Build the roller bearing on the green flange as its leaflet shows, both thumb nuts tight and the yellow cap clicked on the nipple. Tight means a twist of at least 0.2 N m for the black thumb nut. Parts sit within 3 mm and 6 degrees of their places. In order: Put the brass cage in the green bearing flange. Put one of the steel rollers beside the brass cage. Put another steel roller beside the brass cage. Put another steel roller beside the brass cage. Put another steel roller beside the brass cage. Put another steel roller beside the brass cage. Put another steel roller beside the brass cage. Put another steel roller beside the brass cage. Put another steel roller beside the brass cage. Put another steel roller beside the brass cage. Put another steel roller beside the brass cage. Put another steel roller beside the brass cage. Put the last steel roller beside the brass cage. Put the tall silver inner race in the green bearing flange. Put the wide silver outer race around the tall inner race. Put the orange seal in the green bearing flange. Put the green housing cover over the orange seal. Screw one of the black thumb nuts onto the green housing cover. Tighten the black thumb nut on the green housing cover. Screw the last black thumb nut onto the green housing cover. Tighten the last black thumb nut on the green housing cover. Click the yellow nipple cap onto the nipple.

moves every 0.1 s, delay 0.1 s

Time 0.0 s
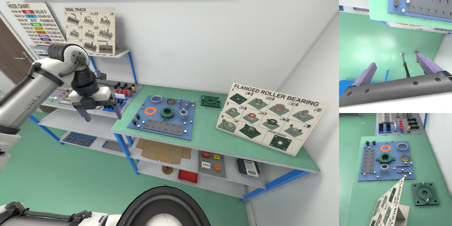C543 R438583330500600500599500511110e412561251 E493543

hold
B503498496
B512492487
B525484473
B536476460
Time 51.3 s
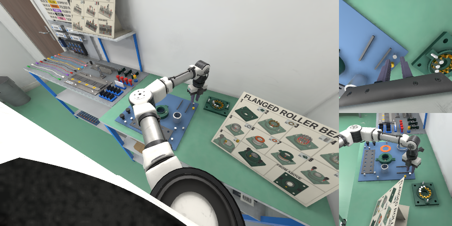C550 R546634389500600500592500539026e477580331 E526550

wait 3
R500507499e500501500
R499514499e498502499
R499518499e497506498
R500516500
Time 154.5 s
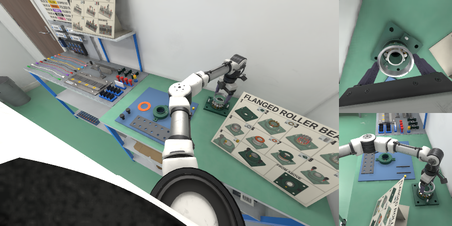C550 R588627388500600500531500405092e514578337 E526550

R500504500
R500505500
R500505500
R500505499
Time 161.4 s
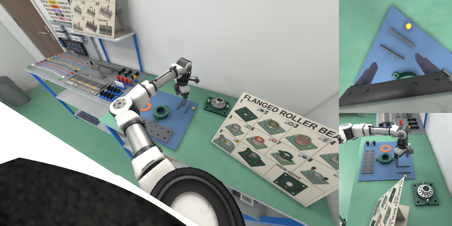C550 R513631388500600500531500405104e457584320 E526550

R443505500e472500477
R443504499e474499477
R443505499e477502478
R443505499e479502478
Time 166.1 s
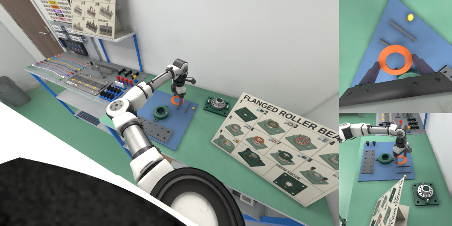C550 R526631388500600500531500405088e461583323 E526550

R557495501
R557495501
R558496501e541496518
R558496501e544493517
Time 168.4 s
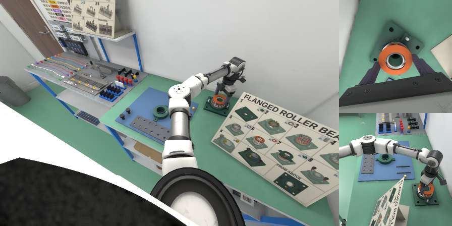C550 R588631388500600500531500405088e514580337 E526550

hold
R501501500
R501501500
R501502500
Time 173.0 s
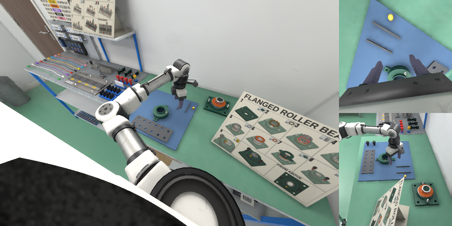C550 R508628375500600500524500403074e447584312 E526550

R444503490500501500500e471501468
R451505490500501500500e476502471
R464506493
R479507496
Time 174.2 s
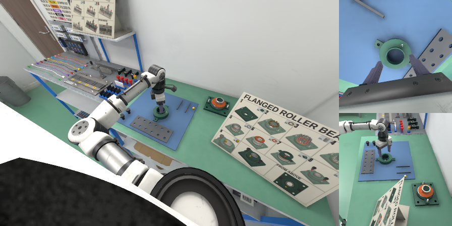C550 R489631371500600500523500403074e436585298 E526550

R501516501
R501520501
R501517500
R500511500
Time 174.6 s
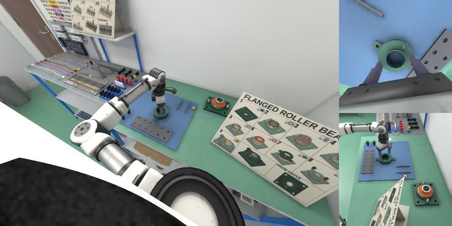C550 R489637371500600500523500403074e437589298 E526550

R500504500
hold
hold
R500500500500500500477
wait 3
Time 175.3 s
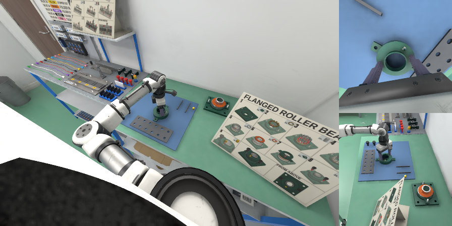C550 R489638372500600500523500403074e437589298 E526550

hold
hold
hold
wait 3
R500492500
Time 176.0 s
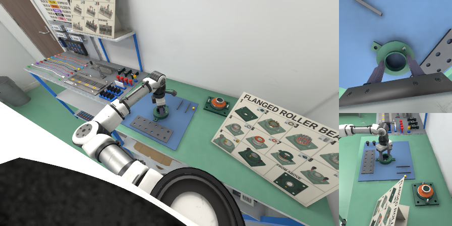C550 R489638372500600500523500403060e437589298 E526550

R502484500500501500500
R510476502500505500500
R521473503500510500500e509483515
R533479506500514501500e515484522
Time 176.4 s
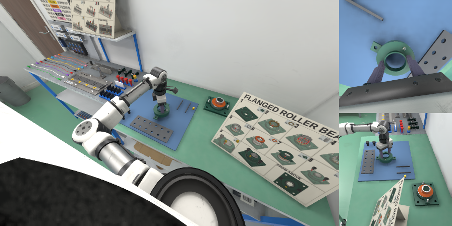C550 R495630372500600500513500401060e438586301 E526550

R540486507500518500500e520491525
R544492508500519500500e523496526
R544493508501519500500e524495525
R545495507501519500500e525494525
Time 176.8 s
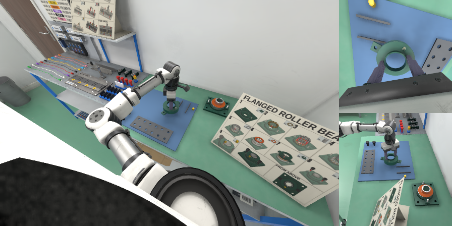C550 R511629375500600500490500401060e447584312 E526550

R544493508500520500500e528494525
R544493508500520500500e529494524
R544492507500520500500e531495523
R544495507500519500500e531495521
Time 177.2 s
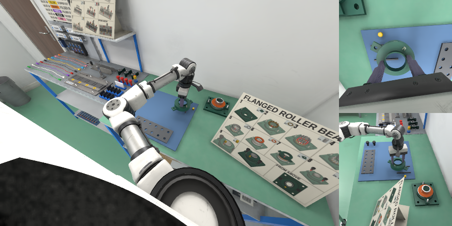C550 R531625378500600500459499409060e460581322 E526550

R544493508500519500500e533494520
R544494508501519500500e533494518
R544492507501519499500e536494518
R544493507500520500500e537494516
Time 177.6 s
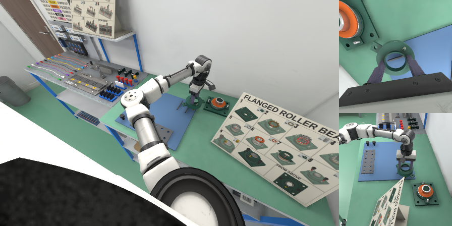C550 R547624381500600500438500421060e474579330 E526550

R544493507500520500500e539494514
R544493508500519500500e541493513
R544493508501519500500e541493511
R544493507501519500500e542494509
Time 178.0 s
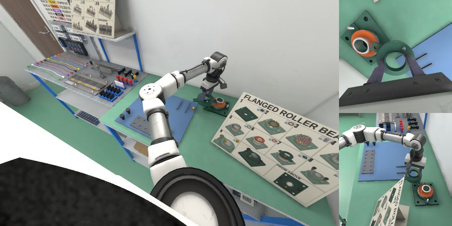C550 R566622385500600500419499442060e491576335 E526550

R544494507500519500500e543494506
R543496507500519500500e544495504
R540498507501518500500e541497502
R530501505501513499500e530498501
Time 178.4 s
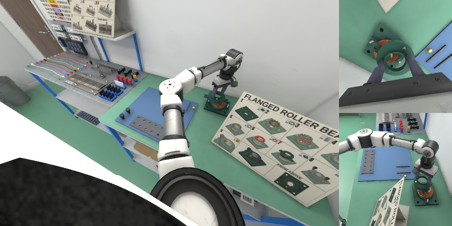C550 R583620387499600500406499466060e509574337 E526550

R517505503500508499500
R506506502
hold
hold
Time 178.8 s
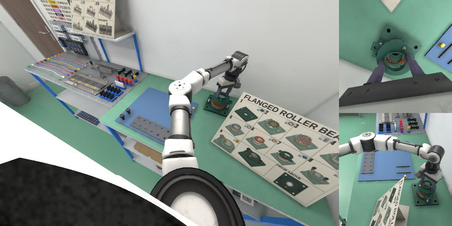C550 R588623388500600500404500473060e514575337 E526550

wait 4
R500497499
hold
R500500499
R499502500
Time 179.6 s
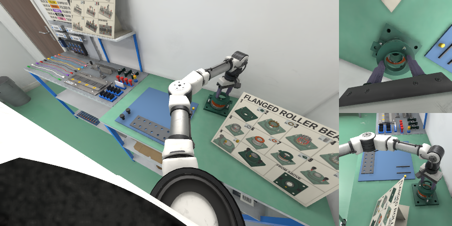C550 R588623388500600500404500473060e514575337 E526550

R499504500
R499503500
R500504499
R500504499
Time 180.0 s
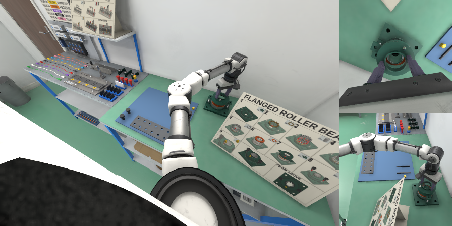C550 R588626388500600500404500473060e513577337 E526550

R500504499
R500503500
R500503500
R500504500
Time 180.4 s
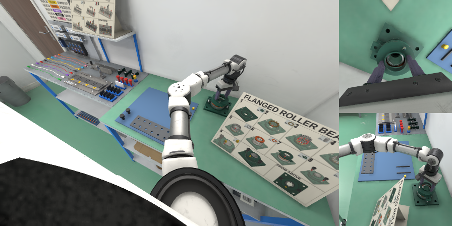C550 R588628388500600500404500473060e513578337 E526550

R500504500
R499503500
R499503499
R500504499
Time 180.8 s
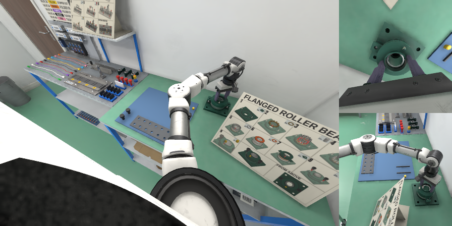C550 R588630388500600500404500473060e513579337 E526550

R500504499
R500504500
R500503500
R500503500
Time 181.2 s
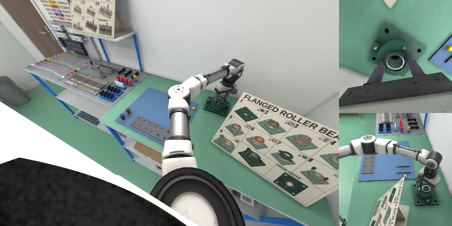C550 R588633388500600500404500473060e513581337 E526550

R500503500
R500503500
R500502500
hold
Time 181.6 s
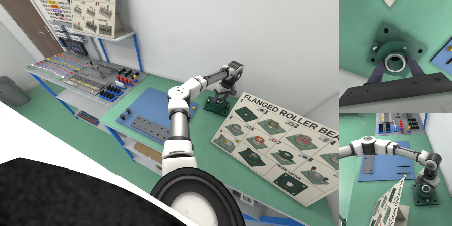C550 R588635388500600500404500473060e513582337 E526550

hold
R500498500
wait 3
R500500500500500500514
R500500500500500500507
hold
hold
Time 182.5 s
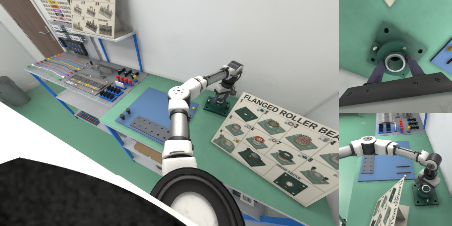C550 R588635388500600500404500473061e513582337 E526550

hold
hold
R500499500
R500493500
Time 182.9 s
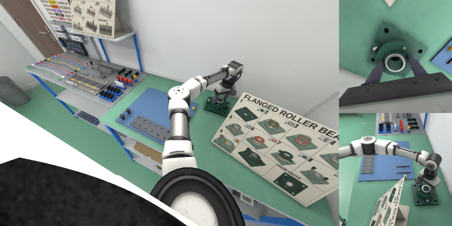C550 R588635388500600500404500473067e513582337 E526550

R499485499
R493479499500497500500
R484478498500492500500
R472484497500486500500
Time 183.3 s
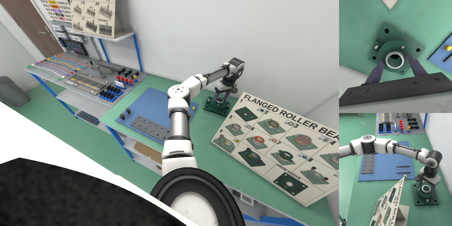C550 R586628388500600500405500470067e510579337 E526550

R464492496500482500473e463496498
R460498496500480500500
R459500496500480500500
R459501495499480500500
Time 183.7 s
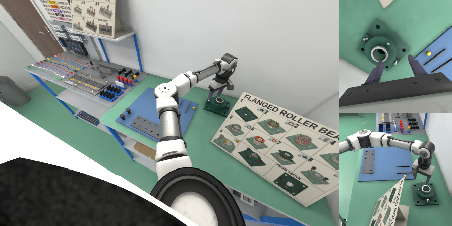C550 R569625386500600501417501444052e494579336 E526550

R459501495499480500500
R459501495499479500500
R459501496500479501500e465501488
R459501496500480501500e468501488
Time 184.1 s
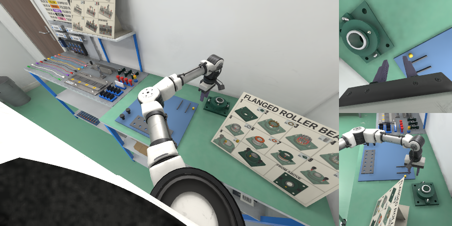C550 R552626384500600501438501422040e479581332 E526550

R460501496499480500500e468502486
R459501495499480500500e470503486
R459501495499480500500e470504484
R459501495500480500500e472503484
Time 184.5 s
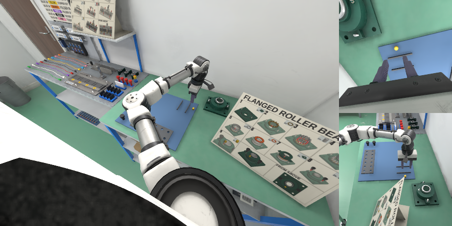C550 R535627383500600500462500407040e466582326 E526550

R460501496500480500500e473502483
R459502496500480500500e473501482
R459501496500479500500e474502481
R459501495500479500500
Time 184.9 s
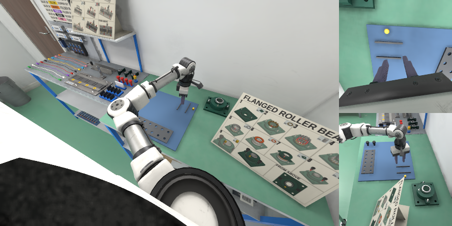C550 R518626381500600500491500400040e454583318 E526550

R460500495500480500500
R459501495499480500500
R459501496499480500500
R459502496499480500500e482501481
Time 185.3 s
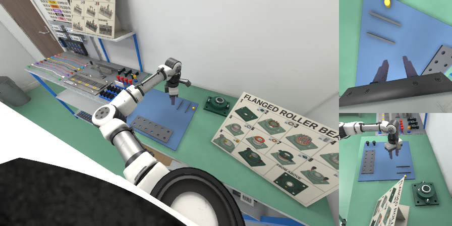C550 R504627379500600500517500401040e445585310 E526550

R459502495500480500500e482499480
R459501495500480500500
R459501495500480500500
R459501496500479501500
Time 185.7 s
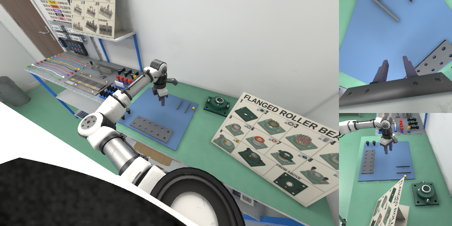C550 R487628378501600500544500410040e438586301 E526550

R459501496500479501500
R459501496500480500500e488499482
R459501495500480500500
R459501495500480500500
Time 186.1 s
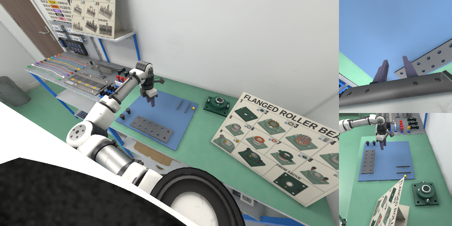C550 R468628376500600500571500429040e433586293 E526550

R460501495500480500500
R459501496500480500500
R459501496500480500500e493498487
R459502495500479500500e493497487
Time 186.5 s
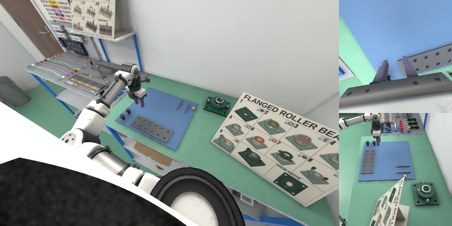C550 R453629374500600500586500450040e430587287 E526550

R461503495500480500500
R469505496500485501500
R478506498500490501500
R489505499500494500500
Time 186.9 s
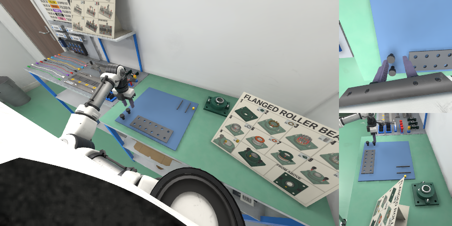C550 R439630373500600500596500472040e428587283 E526550

hold
hold
hold
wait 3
R500504500
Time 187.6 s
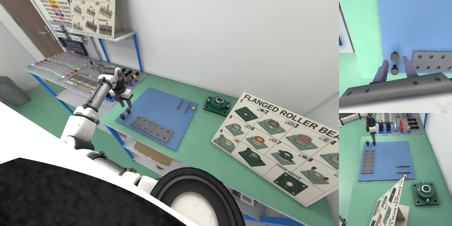C550 R437631372500600500597500476040e428587283 E526550

R499509500
R499516501
R499518501
R500517500
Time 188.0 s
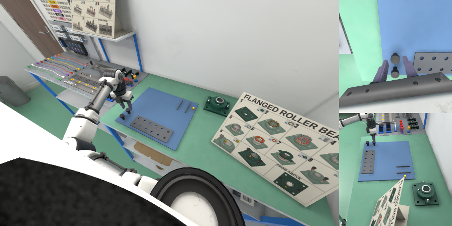C550 R437636373500600500597500476040e428590283 E526550

R500512500
R500506500
R500502500
hold
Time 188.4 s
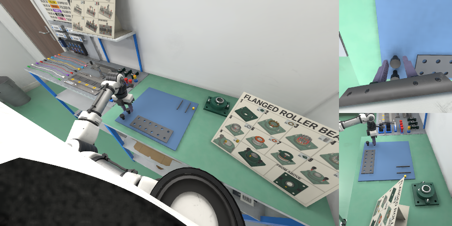C550 R437639373500600500597500476040e429592283 E526550

hold
R500500500500500500479
hold
hold
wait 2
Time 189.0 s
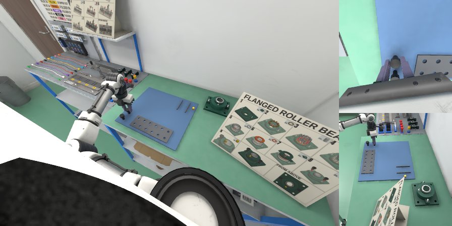C550 R437639373500600500597500476026e429592283 E526550

hold
R500500500500500500492
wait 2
R500492500e499492501
R502484500
R510478502500496500500
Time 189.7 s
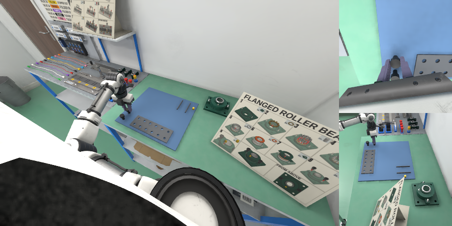C550 R437636373500600500597500476026e428590283 E526550

R521479504499491500500
R533485506499485500500
R540492507500482500500e507499515
R544497508500481500500e508501515
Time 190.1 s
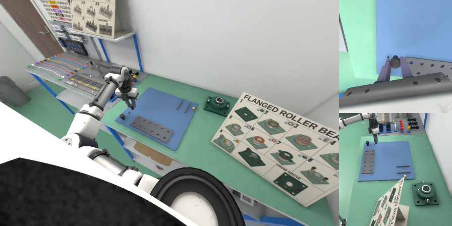C550 R449630375500600500600500494026e430589287 E526550

R544497508500480500500e508492517
R545498508500480499500e508488517
R545497508500480499500e510489519
R545498507500480499500
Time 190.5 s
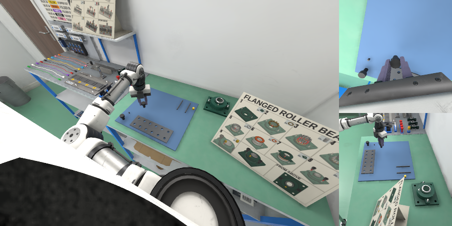C550 R470629378500600500597500526026e434585295 E526550

R545498508500480500500
R544499508500480500500
R544498508500480500500e517500522
R544498507500480499500e517498521
